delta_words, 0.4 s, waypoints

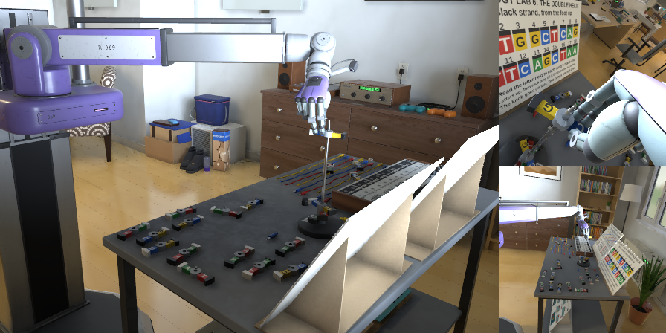R 183 253 1098, 9 99 -10, -39 -5 -92, 9, tips 15 36 122, 24 60 122, 6 60 122, -8 29 64, -17 31 57. Base. Camera 525, 1 31 95, 100 -3 0

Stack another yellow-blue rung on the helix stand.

R left 1 down 124 close 9t501513496i499493498m500493496r499500499l501500501 B500500500
